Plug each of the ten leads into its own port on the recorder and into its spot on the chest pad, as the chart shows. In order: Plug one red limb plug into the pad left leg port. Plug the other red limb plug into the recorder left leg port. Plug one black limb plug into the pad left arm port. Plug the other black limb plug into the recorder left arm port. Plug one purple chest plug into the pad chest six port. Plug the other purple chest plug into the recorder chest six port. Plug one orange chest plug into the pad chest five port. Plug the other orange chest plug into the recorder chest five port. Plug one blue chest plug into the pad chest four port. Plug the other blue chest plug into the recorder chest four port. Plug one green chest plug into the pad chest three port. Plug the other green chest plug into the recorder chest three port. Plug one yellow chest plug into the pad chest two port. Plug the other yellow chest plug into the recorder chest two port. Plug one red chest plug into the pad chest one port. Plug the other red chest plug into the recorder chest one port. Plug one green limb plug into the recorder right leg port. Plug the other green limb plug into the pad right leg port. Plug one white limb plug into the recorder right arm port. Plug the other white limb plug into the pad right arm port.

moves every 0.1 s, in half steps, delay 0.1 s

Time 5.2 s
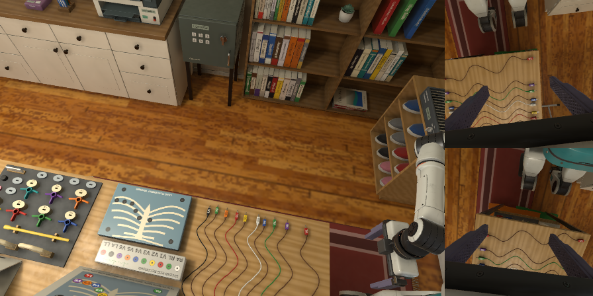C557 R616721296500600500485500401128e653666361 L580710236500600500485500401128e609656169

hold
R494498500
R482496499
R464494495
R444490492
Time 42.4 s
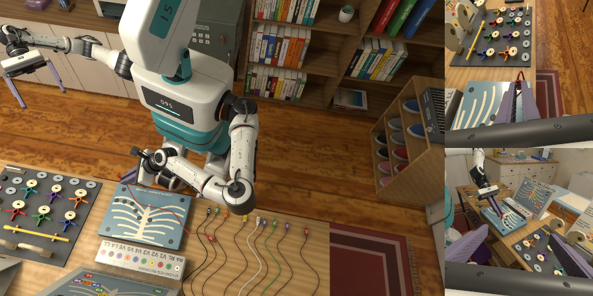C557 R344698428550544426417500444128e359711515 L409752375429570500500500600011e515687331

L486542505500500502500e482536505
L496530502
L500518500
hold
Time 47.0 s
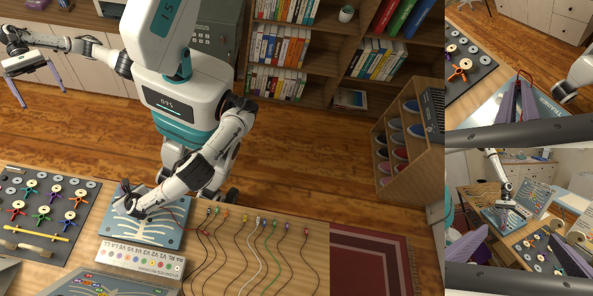C557 R344698428550544426417500444128e359711515 L404772375452567557577500564011e485671342

L500498500
L500496500
hold
hold
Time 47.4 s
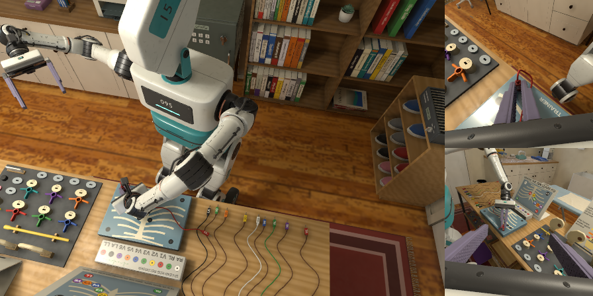C557 R344698428550544426417500444128e359711515 L404772375453569555577500564011e485669343

hold
L500498500
L500502498502500500510
L500502498502500502509
hold
L500502500498500500500
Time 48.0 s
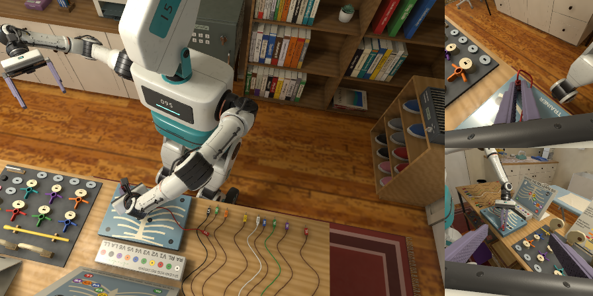C557 R344698428550544426417500444128e359711515 L404772375453568556577500564011e485670343

L502502502
hold
hold
hold
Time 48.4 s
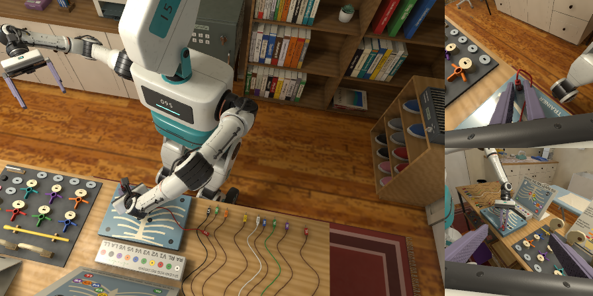C557 R344698428550544426417500444128e359711515 L404773375453569556577501564020e485670343

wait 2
L502496496
L505490492
L511484487
L515476483e523484494
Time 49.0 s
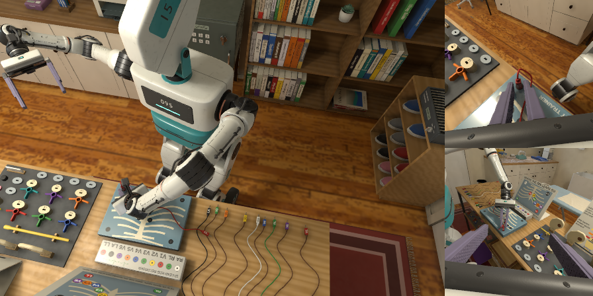C557 R344698428550544426417500444128e359711515 L405771374453569555577501564020e486669343

L520470479e529478494
L520464475e528476496
L520454475e530468498
L518440477e530458504
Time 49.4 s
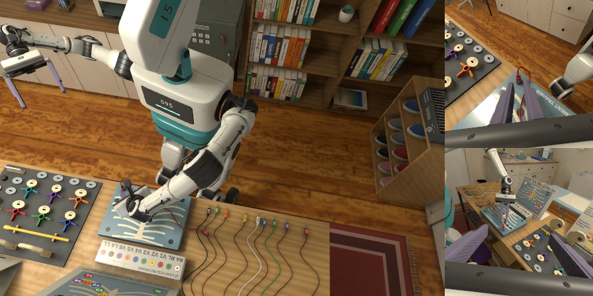C557 R344698428550544426417500444128e359711515 L409764369453569555576501564020e491664342

L515426483e529450510
L513416487e529444518
L509406489e528440524
L507404492e526442528
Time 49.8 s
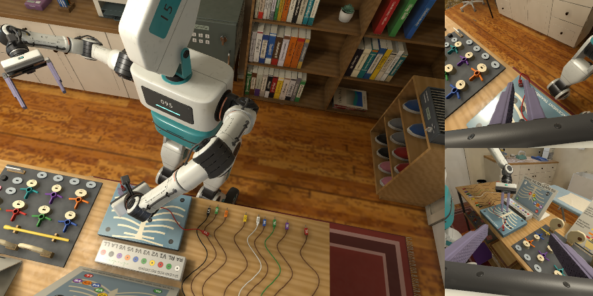C557 R344698428550544426417500444128e359711515 L412747365453569555576501564020e498653344

L504412494e522450528
L502426496e516460523
L500448498e511474517
L500468500e505486510
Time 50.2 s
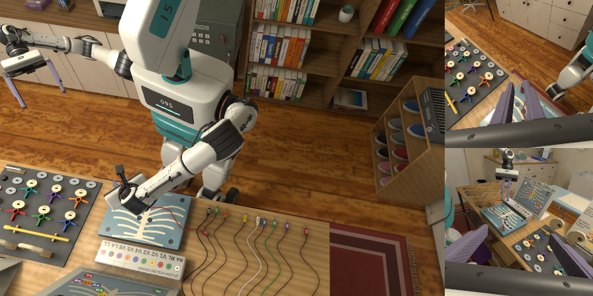C557 R344698428550544426417500444128e359711515 L413729364453569555576501565020e503642350

L500486500e504494504
L500494500e500498500
Le500502498
hold
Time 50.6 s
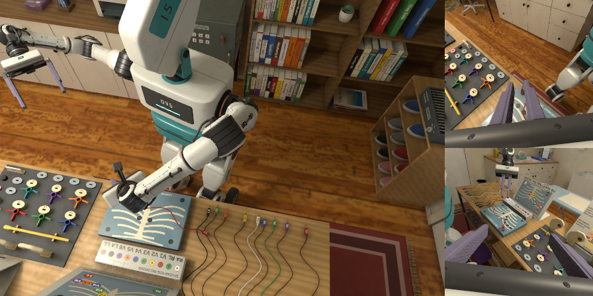C557 R344698428550544426417500444128e359711515 L413726364453569555577501564020e504640351

hold
L496500500
L486498501502496504500
L476494502501494508500
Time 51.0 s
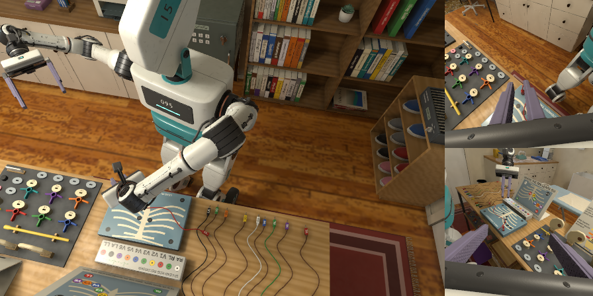C557 R344698428550544426417500444128e359711515 L413726364452568555576501565020e504640351

L464490501501492514500
L452484500501488518500
L444480496502484520500
L438478491502478524500e507514488
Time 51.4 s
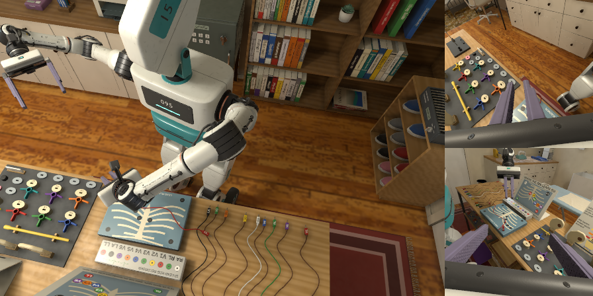C557 R344698428550544426417500444128e359711515 L404723365441562552571508570020e504642349

L437476485502474524500e507514486
L438476477500472522500e509520483
L442478466499468520500e511524481
L451486454499462516500e513526481
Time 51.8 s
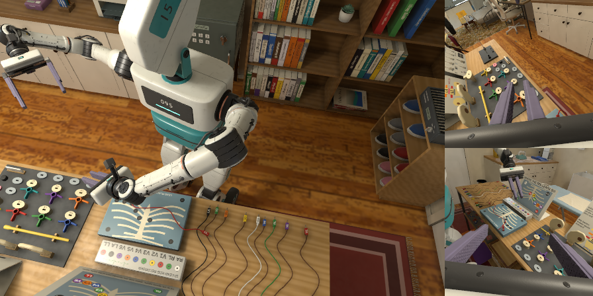C557 R344698428550544426417500444128e359711515 L390718361423550539553518583020e505645346

L464496445497460510500e515524481
L481512438496458502500e516528479
L499528430492458493500
L522546425487460483500
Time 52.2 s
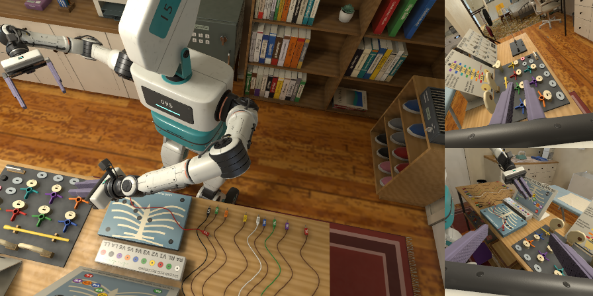C557 R344698428550544426417500444128e359711515 L383719348412547512525523594020e508651343

L544564425486462473500e515522487
L566578427483466465500e517524485
L591588435481472456500e517522487
L611588442482476448500e517514491
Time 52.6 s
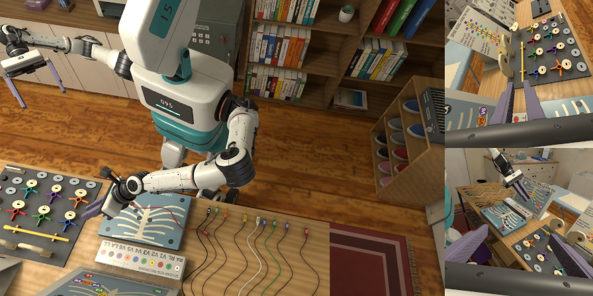C557 R344698428550544426417500444128e359711515 L395734332425564483506531595020e512656339

L628586453484482443500e512510495
L641580466487486439500e512510495
L650570479489490437500e510512495
L651556491493496435500e510512495
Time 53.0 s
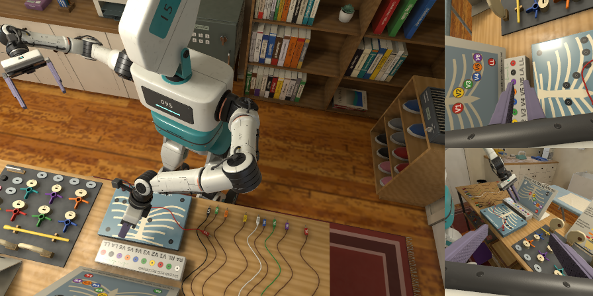C557 R344698428550544426417500444128e359711515 L423752323461586468509539592020e516659337

L650542501497500436500e508512495
L646530509503502438500e510510495
L637516516504504440500e506508496
L627504520506504444500e506508496
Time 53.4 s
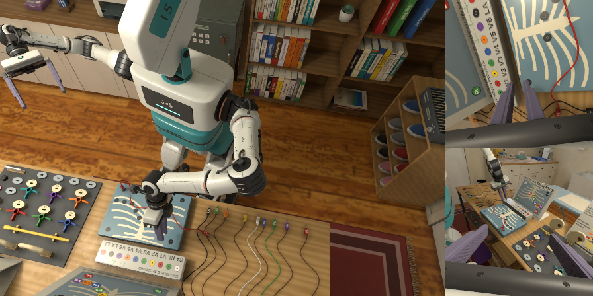C557 R344698428550544426417500444128e359711515 L456760324503594467527531591020e519662336

L613494523508506450500e502508498
L599490521509506455500e502506498
L583486518511506461500e500508498
L567484517508504469500e502506498
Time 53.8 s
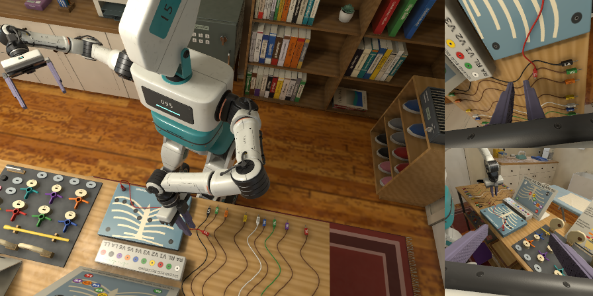C557 R344698428550544426417500444128e359711515 L479759329535590472540513591020e522664335

L553484514506504474500e500504498
L537488509505502480500e498504498
L522492506505502488500
L510498503
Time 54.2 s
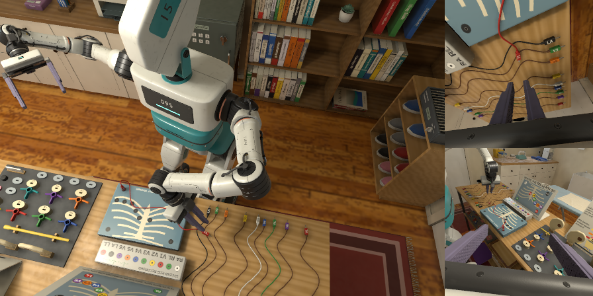C557 R344698428550544426417500444128e359711515 L490756332549584476544501590020e522665335

L504500500500500498500
hold
hold
L498510500
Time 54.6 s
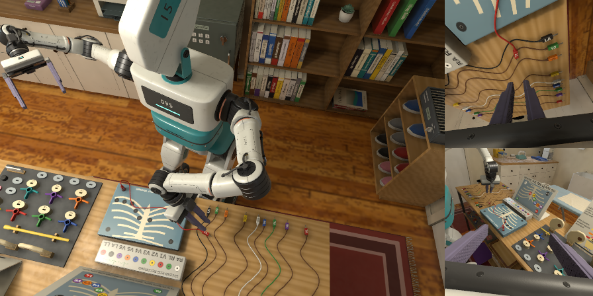C557 R344698428550544426417500444128e359711515 L491756332550583476544500590020e523665335

L498524500
L498542500498500498500
L498554502
L498562502498498498500
